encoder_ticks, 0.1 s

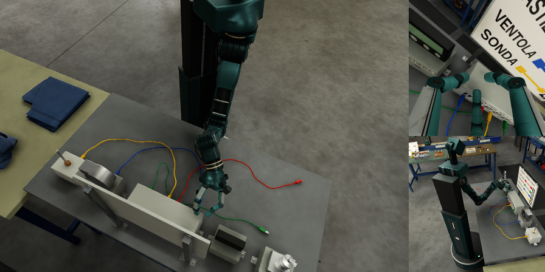R joints 47 19 119 33 -89 82, 476 -361 155, 46 -66 -59, -74 -65 15, 34, tips 0 -25 152, 22 13 152, -22 13 152. Torso joints 656. Base. Camera 689 -523 1032, -45 31 -83, 51 86 5
2583,2268,3401,2425,1033,2986,34,0,-25,152,22,13,152,-22,13,152,656,0,0,2048

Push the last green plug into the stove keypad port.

2527,2299,3389,2407,960,3068,35,0,-26,152,23,13,152,-23,13,152,656,0,0,2048
